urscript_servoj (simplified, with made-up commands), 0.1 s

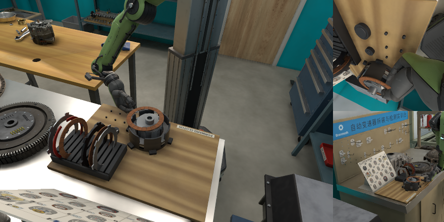R joints -37 30 21 83 -152, 42 -465 89, 97 11 20, 20 6 -98, 14, tips 15 26 124, 15 66 125, 6 44 74, -10 40 66. Torso joints 896. Base. Camera 594 -754 617, -57 49 -66, 60 80 7
servoj([-0.6524, 0.5230, 0.3695, 1.4406, -2.6504])
rq_move(218)
set_thumb([0.015, 0.026, 0.124])
set_index([0.015, 0.066, 0.125])
set_middle([0.006, 0.044, 0.074])
set_ring([-0.010, 0.040, 0.066])
set_torso([0.896])
set_base([0.000, 0.000, 0.0000])

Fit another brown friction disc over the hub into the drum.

servoj([-0.6161, 0.5134, 0.3507, 1.4481, -2.6478])
rq_move(249)
set_thumb([0.016, 0.037, 0.121])
set_index([0.017, 0.055, 0.122])
set_middle([0.006, 0.043, 0.072])
set_ring([-0.010, 0.040, 0.064])
set_base([0.000, 0.000, -0.0001])
